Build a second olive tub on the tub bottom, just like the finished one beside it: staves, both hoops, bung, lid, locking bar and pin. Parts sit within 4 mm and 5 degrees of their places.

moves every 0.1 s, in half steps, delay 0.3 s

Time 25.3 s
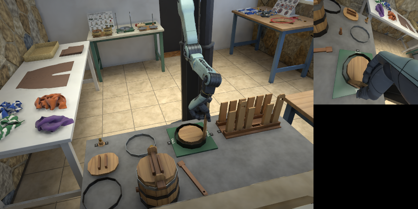C534 R551697495528595491411530535019t520503649i526539623m506543625r487548580e548627578

Rt495504500i501507507m500503501
Rt496498499i501507506
Rt500497500i500501501
R500500500t502499500i500497498
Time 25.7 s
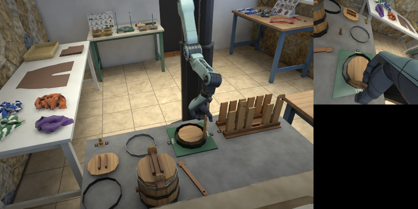C534 R551697495528596491411529535023t517501649i526543627m507545626r487548580e549627578

Rt503504501i500496497
Rt503508500
hold
R496496501t501503500
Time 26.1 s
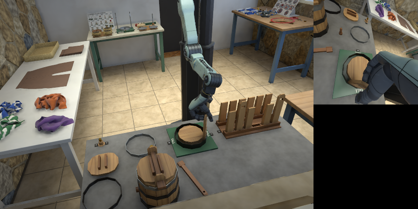C534 R551697495528596491411529535024t517501649i526543627m507546626r487548580e549627578

R493488503
R491474502
R494462501500498500500
R503458496500492500500t500499500
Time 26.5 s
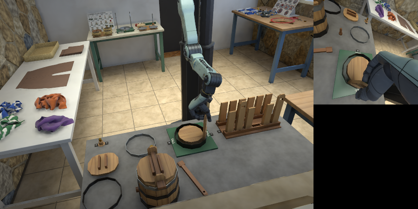C534 R550695496528596491411529535018t519506649i526542626m507546626r487548580e548627579

R519462490498484500500
R541476480498470498500
R561492472499458496500
R578502471497450495500
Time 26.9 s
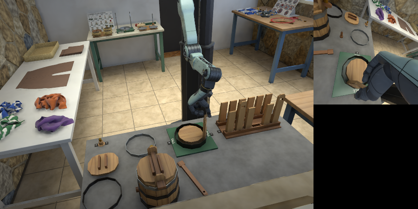C534 R551687495529595492409530529019t519506649i526542626m507546626r487548580e549627579

R589506476497446495500
R594506479495444495500
R597504484493444494500
R602504493495444495500
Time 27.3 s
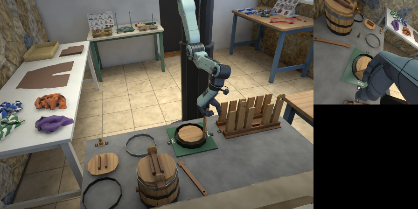C534 R568686489533594503406533494019t519506649i526542626m507546626r487548580e554625577

R605500498495446495500
R607498504493446494500
R610496511493444494500
R611494517495444497500
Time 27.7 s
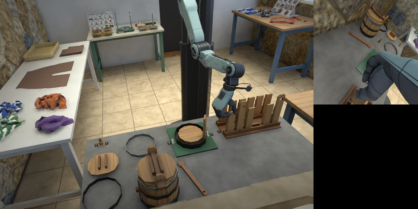C534 R591687487532594514418535454019t519506649i526542626m507546626r487548580e562623577

R610492523495446497500
R610492529495446497500
R609490533495446497500
R607490537495446497500
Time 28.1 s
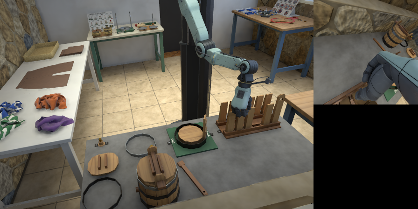C534 R615686491526594523446534423019t519506649i526542626m507546626r487548580e570622579

R604492542496446497500
R599494545496446497500
R592498546496446497500
R575512542496452499500
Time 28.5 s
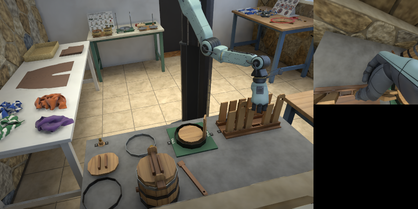C534 R641684501514595529488531406019t519506649i526542626m507546626r487548580e578620581

R558522535496462499500
R538534524498476498500
R517544516500488498500
R504546511500496498500
